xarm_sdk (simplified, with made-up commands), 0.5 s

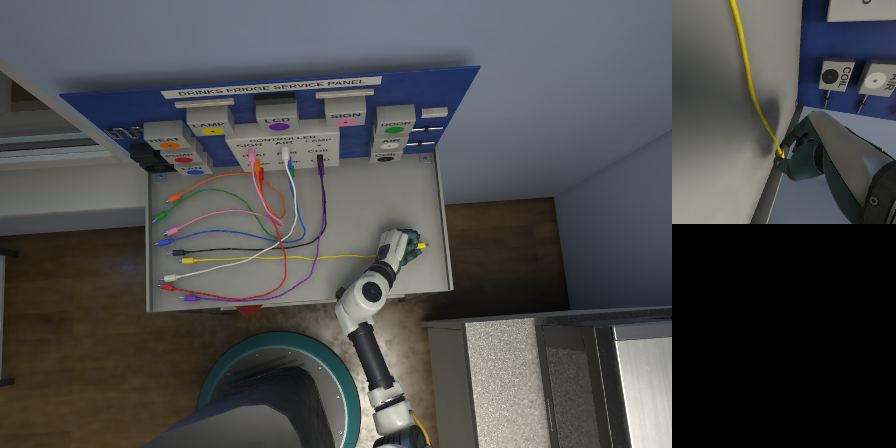R 339 -516 27, -14 -77 -63, 98 -17 -1, 0, tips 15 36 124, 16 58 126, 7 44 73, -10 41 65, -21 39 58. Base. Camera 236 -290 1270, 17 -6 -98, -32 -95 0
arm.set_servo_cartesian([338.8, -515.6, 26.5, -178.9, 51.2, 80.9])
arm.set_gripper_position(3)
arm.move_thumb(14.6, 35.7, 124.5)
arm.move_index(15.7, 58.4, 125.7)
arm.move_middle(6.7, 43.6, 72.6)
arm.move_ring(-9.9, 40.5, 64.9)
arm.move_little(-21.3, 39.3, 58.2)
base.move(0.0, 0.0, 0.0)

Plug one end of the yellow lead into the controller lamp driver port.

arm.set_servo_cartesian([394.5, -466.7, 89.2, -177.5, 48.9, 110.0])
arm.set_gripper_position(0)
arm.move_thumb(16.9, 53.6, 118.1)
arm.move_index(18.5, 40.2, 119.2)
arm.move_middle(6.8, 43.7, 66.8)
arm.move_ring(-9.9, 40.5, 59.1)
arm.move_little(-20.4, 40.4, 54.9)
